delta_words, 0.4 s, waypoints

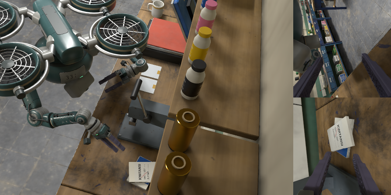R 8 1257 681, 72 61 -32, -56 79 25, 44. L -90 1254 1044, -83 37 -41, 34 93 17, 80. Camera 1366, 8 78 62, 99 -11 0

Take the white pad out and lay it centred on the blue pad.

done
